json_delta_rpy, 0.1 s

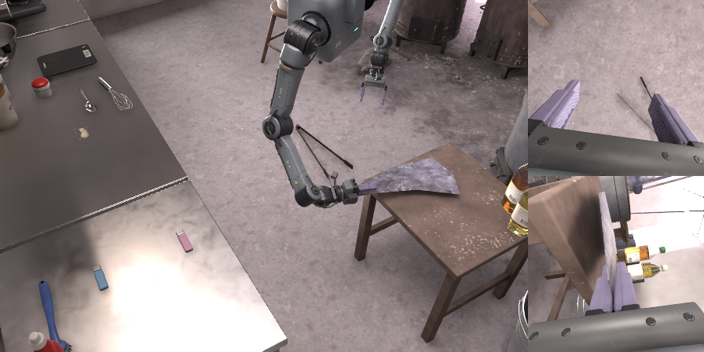R 394 -255 581, 65 76 -3, 2 3 100, 6. L 83 338 513, 15 -40 -90, -94 -34 0, 94. Base. Camera 882 -1543 1990, -44 55 -71, 80 60 -3

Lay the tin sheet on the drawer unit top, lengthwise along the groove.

{"right": {"position": {"x": 0.4, "y": -16.1, "z": 22.4}, "rotation": {"roll": -0.1, "pitch": 0.0, "yaw": -4.2}, "grip": 0.00}}
